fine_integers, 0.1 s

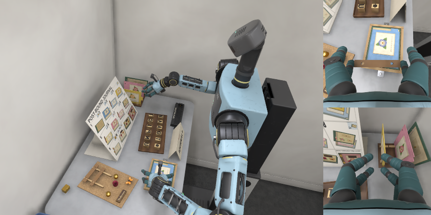R 512 -395 157, 77 -4 -64, -1 -100 6, 16, tips 19 -16 131, 19 16 131, -19 16 131, -19 -16 131. L 311 171 90, 12 -69 -71, -99 -13 -4, 112, tips 19 71 128, 19 -72 128, -19 -64 130, -19 65 129. Base. Camera 254 830 1083, 9 -76 -64, -98 -19 9
51171,-39529,15680,27972,306,13023,1587,1861,-1583,13121,1857,1624,13076,-1857,1627,13146,-1857,-1557,13142,31128,17122,9048,18971,-16909,8154,11170,1856,7149,12824,1857,-7161,12792,-1857,-6376,13048,-1857,6457,12944,0,0,0

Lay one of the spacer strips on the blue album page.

51136,-39537,15701,27975,301,13031,1589,1861,-1583,13124,1857,1617,13061,-1857,1621,13150,-1857,-1555,13147,29597,16985,7465,17155,-17131,7867,11170,1856,7148,12826,1857,-7164,12788,-1857,-5978,13166,-1857,6056,13065,-8,13,-1
